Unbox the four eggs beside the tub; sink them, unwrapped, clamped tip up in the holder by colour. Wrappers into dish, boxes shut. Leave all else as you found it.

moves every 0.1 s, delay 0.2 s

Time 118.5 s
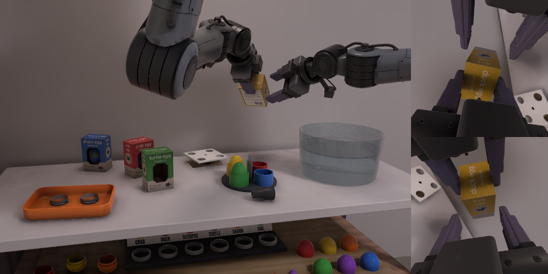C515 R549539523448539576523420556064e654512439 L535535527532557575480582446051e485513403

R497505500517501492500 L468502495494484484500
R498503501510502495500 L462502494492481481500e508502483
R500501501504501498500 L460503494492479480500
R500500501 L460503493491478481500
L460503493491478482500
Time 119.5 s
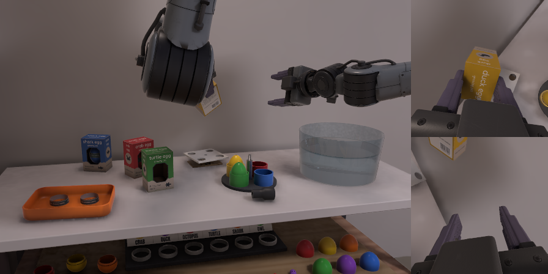C515 R549540522452522585513406532064e652513436 L497538520512564576565552445051e491515391

L460503490491473489500
L460503490491473490500
L460504490491473491500
L461504489492472491500
L462504488492472491500
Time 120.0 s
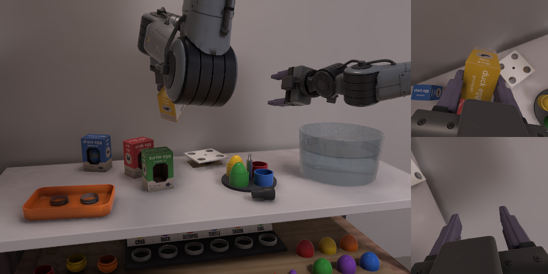C515 R549540522452522585513406532064e652514436 L475540514491576565594527481051e499517395

L462504487493472491500
L462504487494472491500
L463505486494472491500
L463505486495472491500
L464507486495472491500
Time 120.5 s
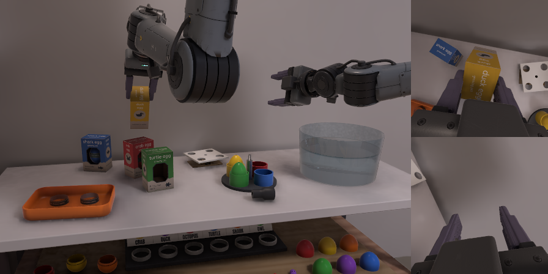C515 R549540522452522585513406532064e652514436 L456542508478585547596511525051e500517402

L465508486495471491500
L466509486496471492500
L467511485496472492500
L468512484496471491500
L468511485496471491500
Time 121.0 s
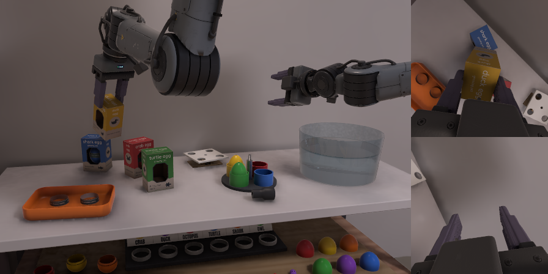C515 R549540522452522585513406532064e652514436 L435547500474594523566500575051e493515409

L469512485496472492500
L470513485497472493500
L471514485497471492500
L471514485497471492500
L471514485497471493500
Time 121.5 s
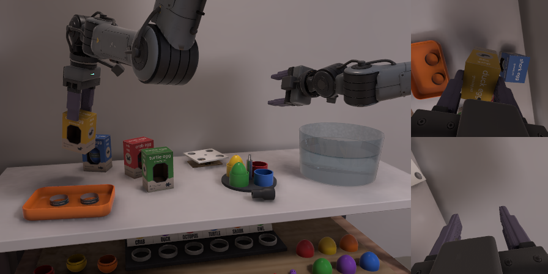C515 R549540522452522585513406532064e652514436 L419553492481598506523498597051e484511417

L472514484497471493500
L472516485498471493500
L472518486499471494500
L476522487499475495500
L484526491499483497500
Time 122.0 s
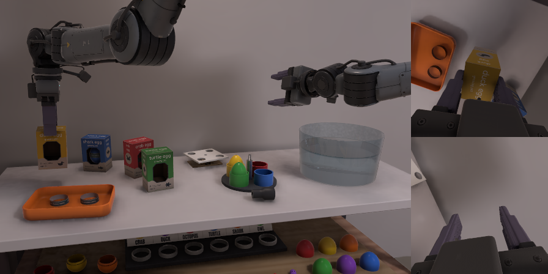C515 R549540522452522585513406532064e652514436 L402563483498600494462505592051e473504427

L492525495499491499500
L498519498500497500500
L500511500500499500513
L501505500500500500500
hold
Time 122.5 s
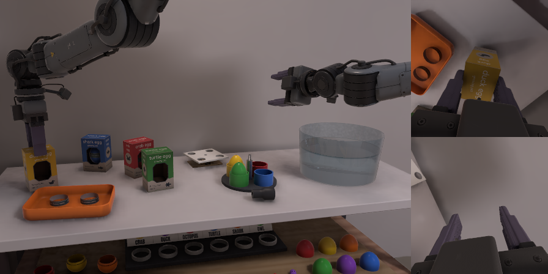C515 R549540522452522585513406532064e652514436 L396574479504600494442508581051e465496434

L500500500
hold
hold
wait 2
L500492500
L501483503500502500500
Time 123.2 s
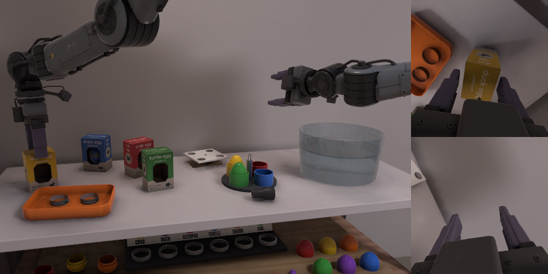C515 R549540522452522585513406532064e652514436 L396575479504600494442508581064e465496434

L508477513499508501500
L517475524499514502500
L525479534498520503500
L528485540498523504500
L530491543498525505500
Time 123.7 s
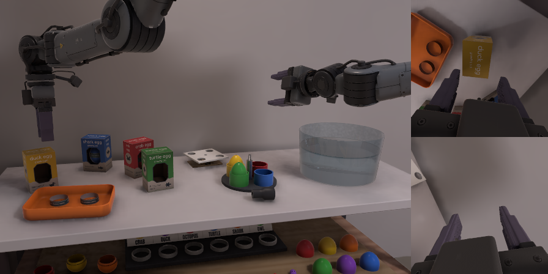C515 R549540522452522585513406532064e652514436 L401564487501600492455507589064e468498433

L530495543498525506500
L529499541499524506500
L527502538500522505500
L520505528500516504500
L513505518500510502500
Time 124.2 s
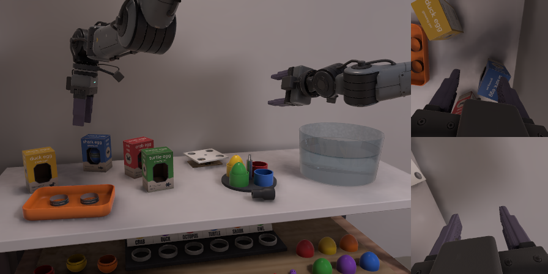C515 R549540522452522585513406532064e652514436 L417561509486599491499509600064e473498438

L506503508500505501500
hold
hold
hold
L499507500
L499515500500500500497
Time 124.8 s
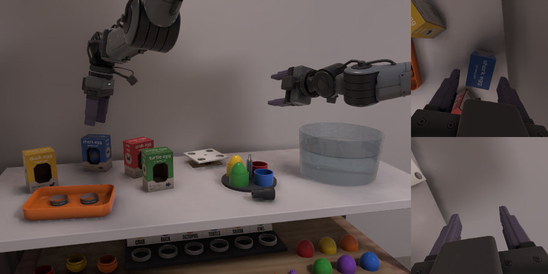C515 R549540522452522585513406532064e652514436 L422563516482598493512509599064e475497442

L499519499
L499519499
L499517499501500500497
L500513500
L500507500500500500497
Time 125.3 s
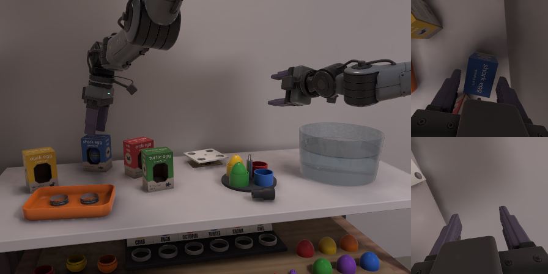C515 R549540522452522585513406532064e652514436 L421569516482598493512509599061e475496444

hold
L500500500500500500497
L500500500
L500500500500500500497
hold
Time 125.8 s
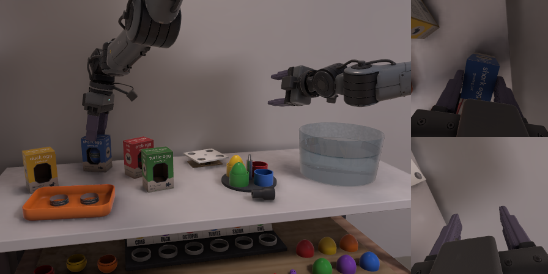C515 R549540522452522585513406532064e652514436 L421574516482598494512509599052e476495445

hold
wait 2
L502491501500503500500
L506481502500507500500
L515477505500517501500
L525478507500527502500
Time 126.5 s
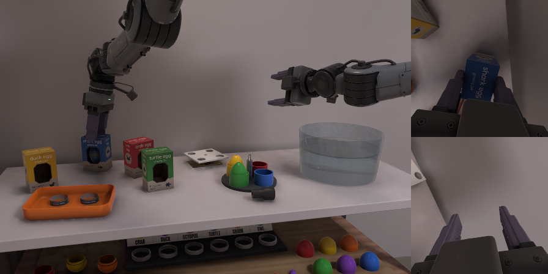C515 R549540522452522585513406532064e652514436 L421574516482598494513509599051e476496444

L531482509501532503500
L532485510502534503500
L533488510502534504500
L533490509503534505500
L534491509505534505500
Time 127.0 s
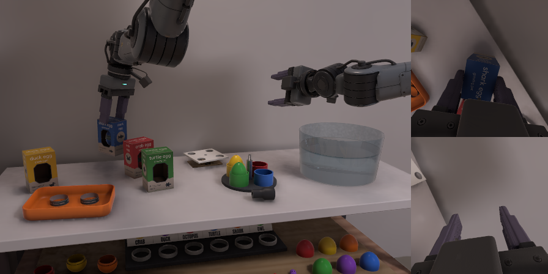C515 R549540522452522585513406532064e652514436 L434561520477597506559509581051e480505433

L535491509505533506500e506509480
L536491509507533506500e504508479
L536491508508533506500e504508478
L537493506509533507500e503507477
L538493506510532507500e500505476
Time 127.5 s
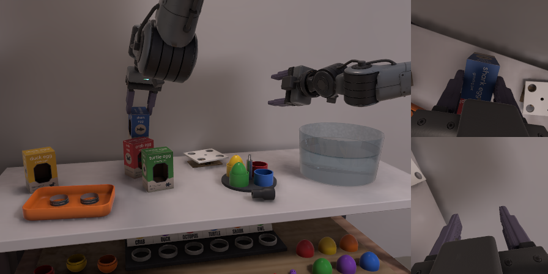C515 R549540522452522585513406532064e652514436 L454556525477593530594514530051e485510421

L539492505512531506500e495503476
L540492504513531506500e491501476
L541492502514531507500e488499477
L541492502515531507500e486497478
L541491501516530507500e486495481
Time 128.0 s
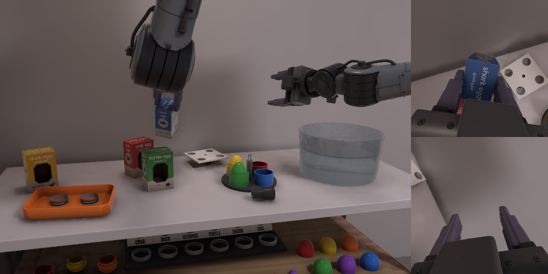C515 R549540522452522585513406532064e652514436 L475552528492581558593527475051e483513408

L542490500517530508500e487495483
L542491498518528510500
L542491497518527511500
L541490497519526513500
L540490497521524514500
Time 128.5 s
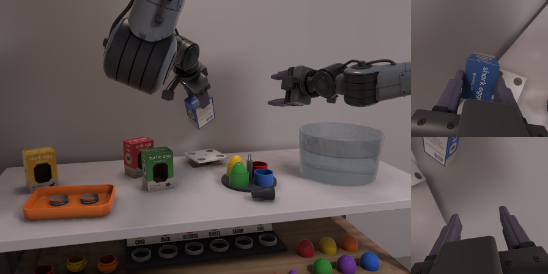C515 R549540522452522585513406532064e652514436 L498547528519561576561553442051e476511398

L541491495522522515500
L540491494523521516500
L538490495523519516500
L534491495521516515500
L526494495517512512500
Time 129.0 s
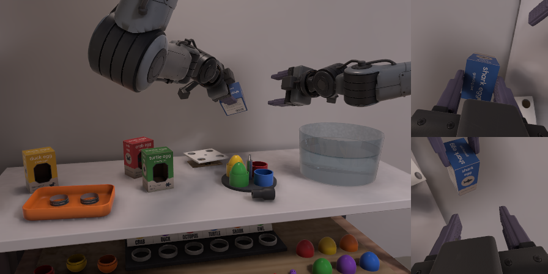C515 R549540522452522585513406532064e652514436 L521542526542539582516586452051e473509395

L517497496511508508500
L508498498505504504500
L503499500502502501500
hold
hold
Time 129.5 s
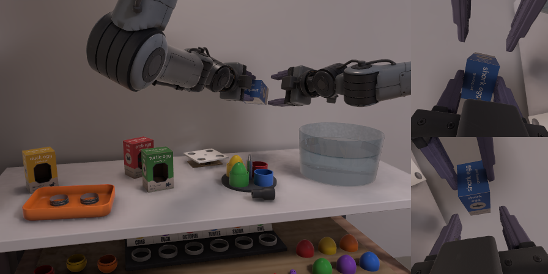C515 R549540522452522585513406532064e652514436 L533539524552526582491596475051e473509396

R497502506
R493504513500500500495
R490505518500501501500
R489506519
R489506517
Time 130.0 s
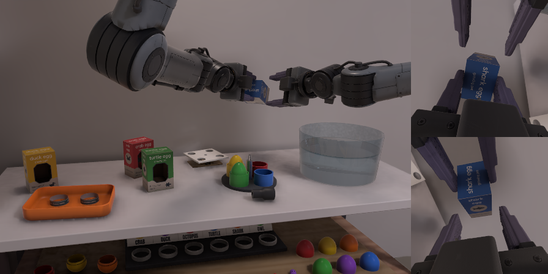C515 R548541525452522585513406532064e650514437 L534538524553525581490597476051e472509397

R491504515499500500495
R495502508
R499501502500500500495
R501500500500500500500
R501500500500500500495
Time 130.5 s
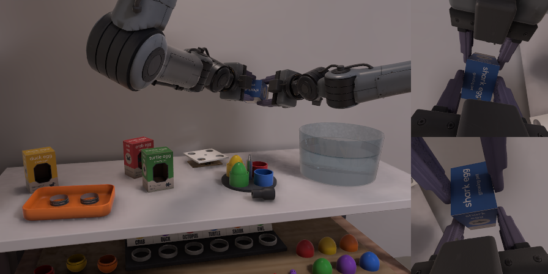C515 R543543533453522585514406532056e643515442 L534538524553525581490597476051e472509397

hold
hold
hold
R500502500497500501495 L499500499503500499500
R500503500494500502500 L499499499506500498500
R500504500492500503500 L499499498508500497500
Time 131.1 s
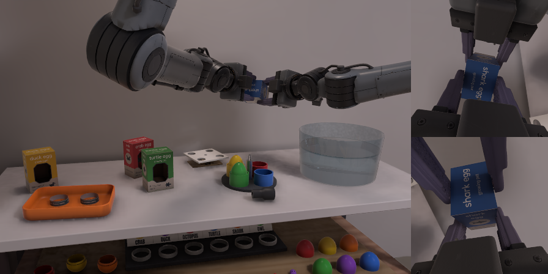C515 R543543533453522585514406532049e643515442 L534538524553525581490597476050e472509397

R500505500491500504500e504499503 L499500498509499496500
R500506499489500505500 L499500497511500495500
R501505500488500505500 L499499497512500495508
R500505500488500506500 L499500498512500495500
R499505498488500506500 L499501498512500495508
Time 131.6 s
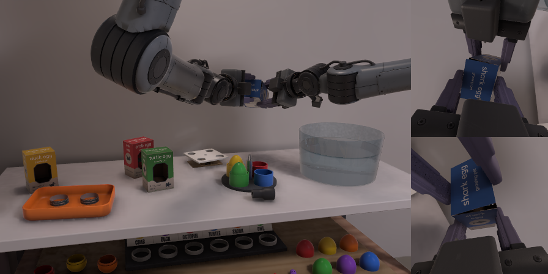C515 R543546533451532581519413546049e645514443 L533538523554509584497600491053e475510394

R498504497489499506500 L499501498511500495500
R497503496490499506500 L500501499510500496508
R498502497492499505500 L501502500508500497500
R497501497494498504500 L500502500506500498510
L501502500503500499509
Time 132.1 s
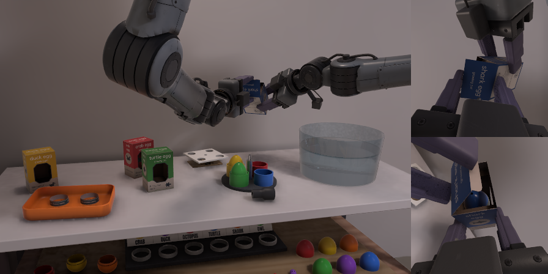C515 R543549533449544574527427562049e646514443 L532538521554486583506599513053e479512395

R498498497499499501500
R498498497
hold
hold
L500500500
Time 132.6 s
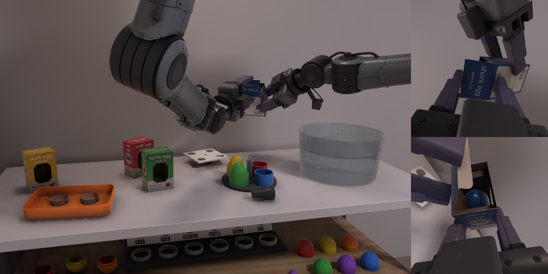C515 R543550532447546571529431566049e646514443 L532538521553479582509598519062e481512396

L500500500500500500500
hold
hold
hold
R499497501503499499500 L494506491500500499497
R499493502506498498500 L488510483
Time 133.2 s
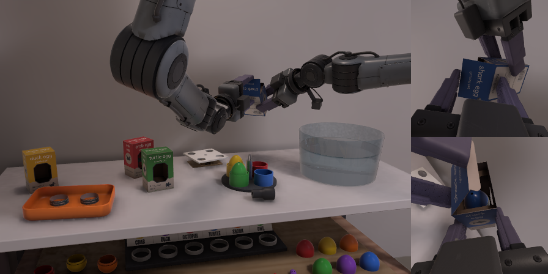C515 R543549532447546571529431566048e646514443 L533538521553479582508598519062e481512397

R499490502508498497500 L487509482498499500500
R500488502509499497500 L491501488495498500500
R501487502511499497500 L497489496488497496497
R501486503512500496500 L500476501481496491500e505498474
R501484504513500495500 L502463503471493484497e510498471
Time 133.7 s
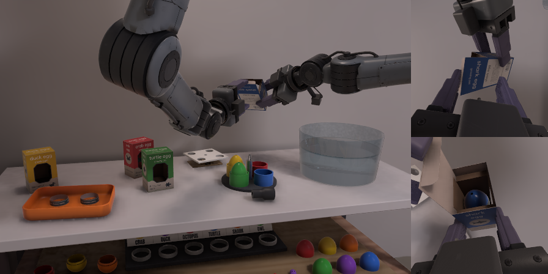C515 R543546533448541575524423559048e646514444 L528541515552481583509598517059e479511390

R501483504514500494500 L503455503464491477500
R502483505513500494500 L502457501464490474497
R501484504512500495500 L501465500467489474500
R501483504511500496500 L501476502471487475497
R501483504511500496500 L501486505473486476500
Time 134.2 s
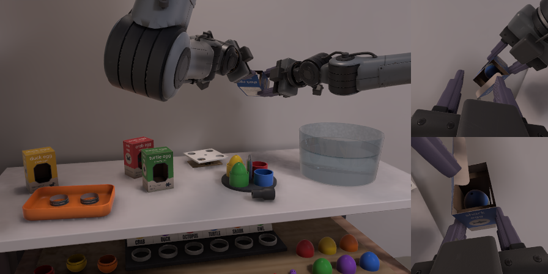C515 R543536535451525583514408536048e646513445 L529519515539517591547581464051e483510379

R502483505510500496500 L503490509474486476497
R501483505509500496500 L504491512475485476500
R501484504509500497500 L505493513476486478497e523509542
R501487502508500497500 L506494513478488481500
R500490502506500497500 L504497511482491486497
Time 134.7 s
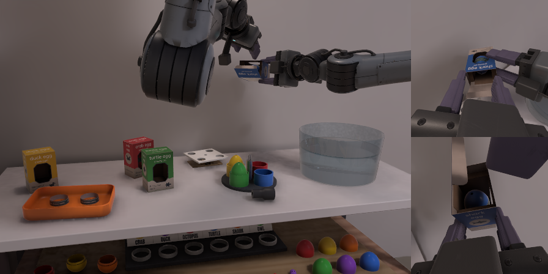C515 R544528537452514587507402520048e646513447 L530512519530543585582533454045e492515390

R500492502505500498500 L503501508486494491500
R500496501504500499500 L502510504490497496497
R501499500503500499500 L502517500494500500500
R500500499502500499500 L500518496499501500497
R500501500502500499500 L498515493505500498500
